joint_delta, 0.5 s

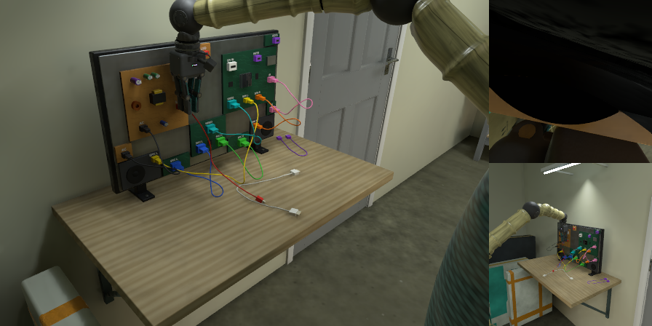R joints 129 -4 40 58 -31 -75 30, 901 101 264, 8 0 -100, 11 -99 0, 12. Torso joints 550. Camera 14 575 589, 71 -54 -45, -60 -80 1

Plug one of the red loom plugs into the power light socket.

R513506497527496525509488
